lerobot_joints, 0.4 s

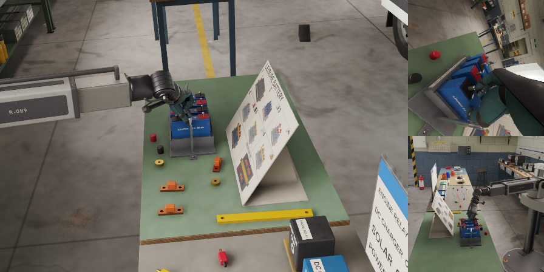R joints 10 86 126 37 -60 -98, 752 -28 110, 39 -16 -91, 38 93 0, 31, tips 14 23 122, 23 70 123, 5 69 123, -8 29 64, -17 31 56. Torso joints 701. Base. Camera 160 -1337 949, 38 76 -54, 88 -47 -5
{"j1.pos": 10.0, "j2.pos": 85.9, "j3.pos": 126.1, "j4.pos": 36.8, "j5.pos": -59.6, "j6.pos": -97.7, "grip.pos": 33, "thumb_x.pos": 13.6, "thumb_y.pos": 23.3, "thumb_z.pos": 122.0, "index_x.pos": 22.9, "index_y.pos": 69.5, "index_z.pos": 122.8, "middle_x.pos": 5.2, "middle_y.pos": 68.7, "middle_z.pos": 123.1, "ring_x.pos": -7.8, "ring_y.pos": 28.5, "ring_z.pos": 64.3, "little_x.pos": -16.9, "little_y.pos": 31.3, "little_z.pos": 56.4, "t1.pos": 701.1, "forward.pos": 0.0, "left.pos": 0.0, "turn_left.pos": 0.0}

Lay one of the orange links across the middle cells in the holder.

{"j1.pos": 11.8, "j2.pos": 89.9, "j3.pos": 116.0, "j4.pos": 36.2, "j5.pos": -64.9, "j6.pos": -95.9, "grip.pos": 35, "thumb_x.pos": 14.7, "thumb_y.pos": 23.9, "thumb_z.pos": 122.0, "index_x.pos": 22.9, "index_y.pos": 71.0, "index_z.pos": 122.8, "middle_x.pos": 6.2, "middle_y.pos": 71.8, "middle_z.pos": 123.1, "ring_x.pos": -8.8, "ring_y.pos": 30.4, "ring_z.pos": 74.1, "little_x.pos": -17.6, "little_y.pos": 31.3, "little_z.pos": 64.2, "t1.pos": 701.2, "forward.pos": -0.1, "left.pos": 0.2, "turn_left.pos": 0.0}
